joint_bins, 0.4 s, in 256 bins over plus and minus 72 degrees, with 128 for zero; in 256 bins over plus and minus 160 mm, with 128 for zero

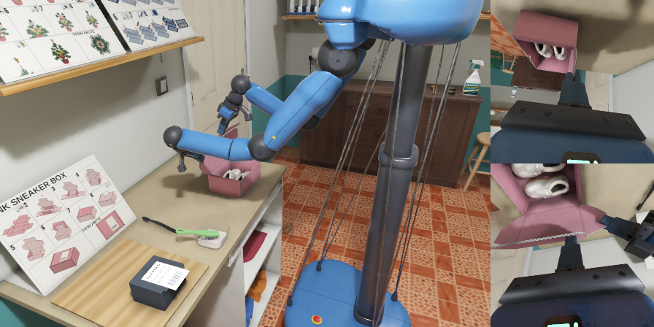R joints -36 26 101 -16 -105 29, 558 59 284, 44 0 -90, 0 100 0, 0. L joints 10 31 68 46 -103 -92, 611 151 191, 1 -71 -71, 100 -1 3, 2. Torso joints 765. Base. Camera -97 1209 807, 38 -80 -46, -91 -42 -3

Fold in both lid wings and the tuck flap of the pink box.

124 114 128 121 150 135 0 128 128 128 128 128 128 0 128 128 128 128
